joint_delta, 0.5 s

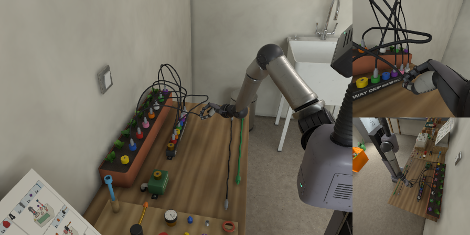R joints 141 32 -31 116 -18 53 48, 491 -445 90, 71 10 -69, 42 -85 31, 6, tips 12 28 104, 19 46 105, 6 48 105, -8 36 47. Torso joints 731. Base. Camera 327 625 808, 22 -80 -56, -97 -23 -5

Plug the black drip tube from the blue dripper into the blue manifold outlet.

R412658684401547633601494t502516495i499492497m499491496r500501500 B500500500
